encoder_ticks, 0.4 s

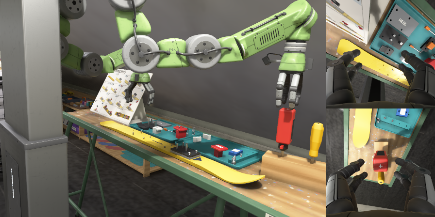R joints 33 13 69 36 106 164 56, 497 -471 1106, -1 0 -100, 96 28 -1, 70, tips 18 -45 146, 18 42 146, -18 41 147, -18 -42 147. L joints 8 -24 79 54 125 141 -123, 469 250 996, 0 0 -100, 49 -87 0, 94, tips 18 55 147, 18 -55 147, -18 -55 147, -18 55 147. Torso joints 813. Base. Camera -365 -866 1249, 65 73 -20, 75 -66 4
2426,2197,2835,2453,3253,3908,2689,70,18,-45,146,18,42,146,-18,41,147,-18,-42,147,2137,1774,2952,2666,3470,3656,646,94,18,55,147,18,-55,147,-18,-55,147,-18,55,147,813,0,0,2048

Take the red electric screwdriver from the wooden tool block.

2429,2218,2812,2453,3258,3902,2692,70,18,-43,147,18,43,146,-18,43,147,-18,-43,147,2137,1775,2952,2665,3470,3656,646,94,18,55,146,18,-55,147,-18,-55,147,-18,55,147,813,0,0,2048
